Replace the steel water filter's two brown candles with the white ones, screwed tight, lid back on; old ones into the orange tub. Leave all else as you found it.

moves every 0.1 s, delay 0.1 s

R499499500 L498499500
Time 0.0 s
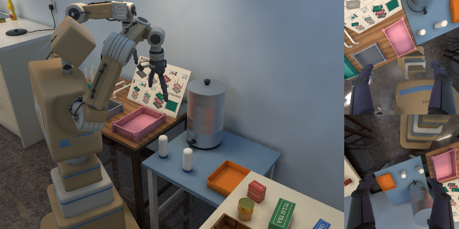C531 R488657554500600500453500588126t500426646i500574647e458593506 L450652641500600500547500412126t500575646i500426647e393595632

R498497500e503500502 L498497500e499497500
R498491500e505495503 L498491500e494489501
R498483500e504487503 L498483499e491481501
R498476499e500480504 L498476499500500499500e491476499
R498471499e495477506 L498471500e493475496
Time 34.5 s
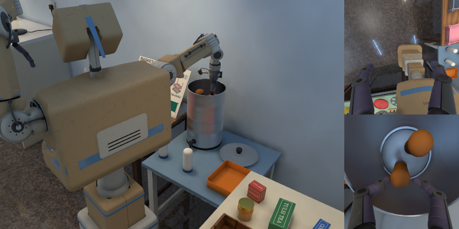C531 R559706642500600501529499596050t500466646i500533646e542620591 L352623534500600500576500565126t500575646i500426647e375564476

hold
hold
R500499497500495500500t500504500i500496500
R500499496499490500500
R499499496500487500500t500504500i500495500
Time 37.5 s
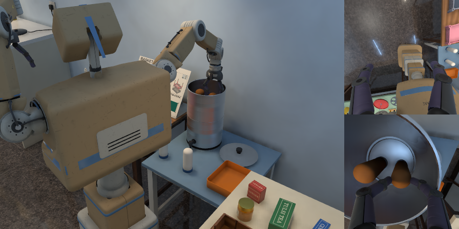C531 R559706641500600499588500453038t500471645i500526646e526606599 L352623534500600500576500565126t500575646i500426647e375564476

R499498499500443500500
R499498499500443500500
R499498499500441501500
R499498499500442501500
R499499498500443500500
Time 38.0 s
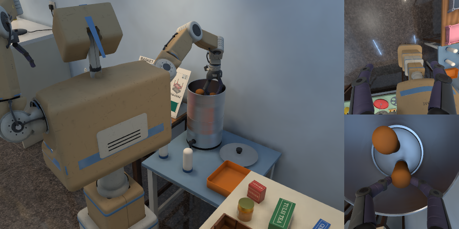C531 R559706641500600500584500554038t500471645i500526646e522610602 L352623535500600500576500565126t500575646i500426647e375564476

R499498498500443500500
R499498498500451501500
R500499498500461501500
R500499497500477500500
R499498497500492500500
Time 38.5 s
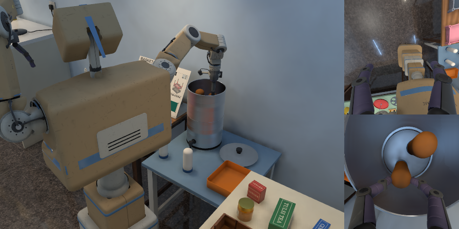C531 R559706641500600500512500599038t500471645i500526646e521615604 L352623534500600500576500565126t500575646i500426647e375564476

hold
hold
R500499498500506500500t500511498i500482495
R500499498500511500500t500504500i500494499
R500499498500514500500t500499500i500501500
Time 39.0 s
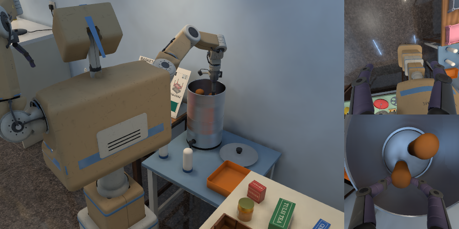C531 R559706641500600500513500599039t500471646i500526646e521616604 L352623534500600500576500565126t500575646i500426647e375564476

R500500498500516500500t500497500i500503500
R500500499500523500500t500496500i500503500
R500499499500532500500t500497500
R500498498500542500500
R500497498500551500500t500501500i500503500
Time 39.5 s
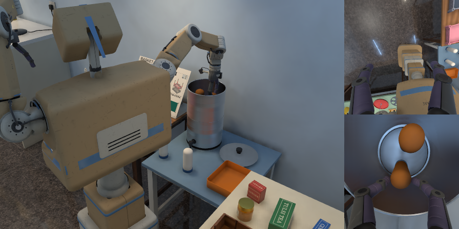C531 R559707641500600500554500584047t500467646i500530646e522614603 L352623535500600500576500565126t500575646i500426647e375564476

R499498498500556500500t500501500
R499498498501556500500t500501500
R500498498500557499500t500499500
R500498499500556499500
R500498498500557499500
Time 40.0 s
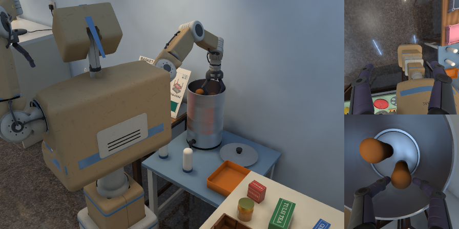C531 R559706641500600500600500498049t500467646i500532646e524608600 L352623534500600500576500565126t500575646i500426647e375564476

R500498498500556500500
R500498498500556500500
R500498498500556499500i500502500
R500498498500557499500
R500498498501557500500
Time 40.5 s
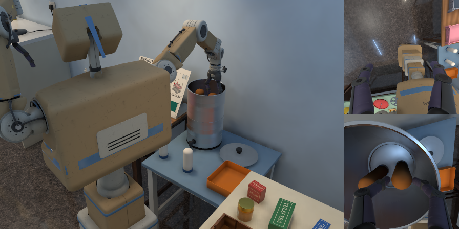C531 R559706641500600500549500413049t500466646i500532646e528605597 L352623534500600500576500565126t500575646i500426647e375564476

R500498499501557500500
R500498499500556500500
R499498499500556500500
R499498498500556500500
R500498498499556500500
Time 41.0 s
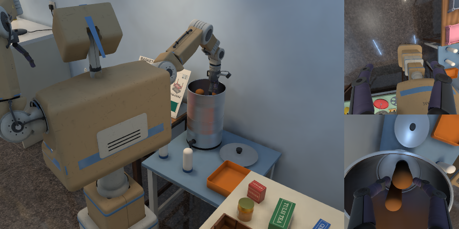C531 R559706641500600501450500413050t500466646i500533646e533606594 L352623535500600500576500565126t500575646i500426647e375564476

R500498498499557500500
R500498498500557499500
R500498498500556499500
R500498498500556500500e503509501
R500498498500557500500
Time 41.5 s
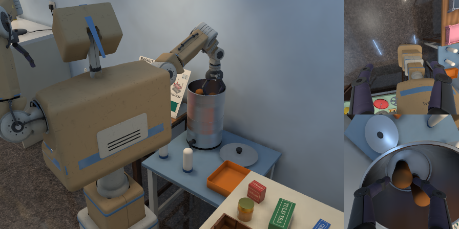C531 R559706642500600500400500500050t500466646i500533646e538609592 L352623534500600500576500565126t500575646i500426647e375564476

R499498497500556500500
R500498498500555500500
R500499497500555500500
R500498497500557500500
R499498497500557500500
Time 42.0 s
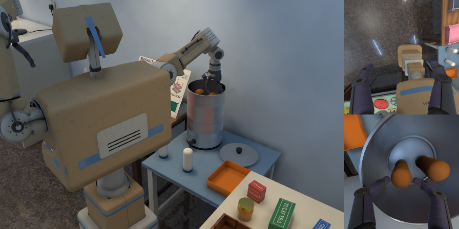C531 R559706642500600500449500586050t500466646i500533646e540615591 L352623534500600500576500565126t500575646i500426647e375564476

R499498497500555500500
R500498497500548500500
R500498497500538500500
R499499497500523500500
hold
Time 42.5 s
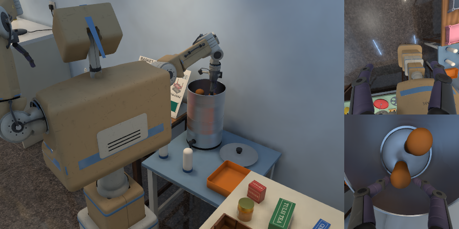C531 R559706642500600500532500595050t500466646i500533646e541620592 L352623534500600500576500565126t500575646i500426647e375564476

hold
hold
R500498496501495500500t500505500i500495500
R500498496501490500500
R499498496501487500500t500501500
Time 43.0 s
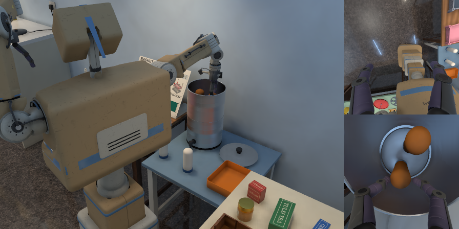C531 R559706642500600500531500595047t500468646i500532646e541621592 L352623535500600500576500565126t500575646i500426647e375564476

R499498497500486500500t500499500i500495500
R500498497500483500500i500495500
R500498497500478500500t500501500i500499500
R499498497500468500500t500512498i500485496
R499498497500459500500t500522493i500471488
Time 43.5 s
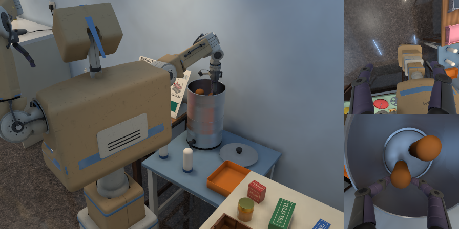C531 R559706641500600500497500600043t500468646i500528647e542619591 L352623535500600500576500565126t500575646i500426647e375564476

R499498497500451500500t500528489i500460481e497489500
R499498497500446500500
R499498496500443500500t500527489i500460481
R500498496500442501500t500527490
R500498497500442500500
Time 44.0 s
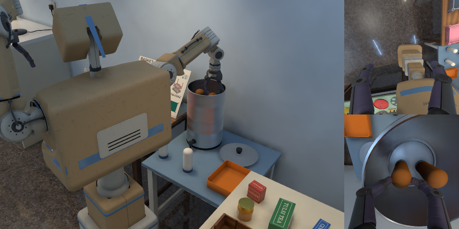C531 R559706642500600500417500555037t500472645i500526646e540614591 L352623535500600500576500565126t500575646i500426647e374564476

R500498497500443500500
R501498497500444500500
R501498497501444500500
R501498497501443500500
R501498497500443499500
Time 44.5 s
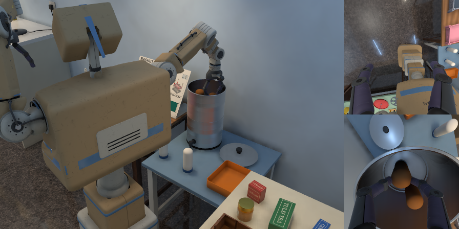C531 R558706641499600500411499455037t500472645i500526646e537609592 L352623534500600500576500565126t500575646i500426647e375564476

R501498498500442499500
R501498498501443500500
R502498499501442500500
R502498499501443500500
R501498499501443500500e487501509
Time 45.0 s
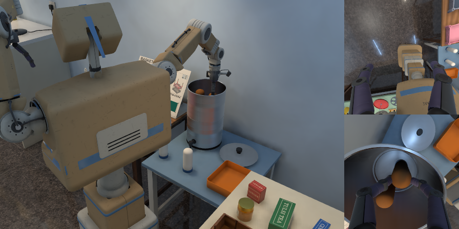C531 R559706641500600499496499400037t500472645i500526646e532605594 L352623534500600500576500565126t500575646i500426647e375564476

R501498500501443500500
R500498500501442500500
R500498500501442500500
R500498500501442500500
R500498500501443500500
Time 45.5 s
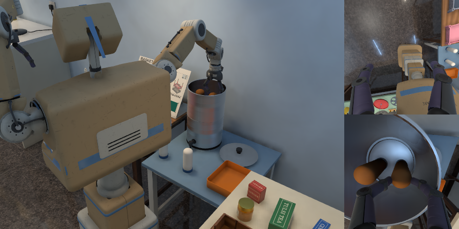C531 R559706640500600499585499448037t500473645i500526646e526605598 L352623534500600500576500565126t500575646i500426647e375564476

R499498501501443500500
R499498500500442500500
R499498500500443501500
R499498499500442501500
R499498499501443501500
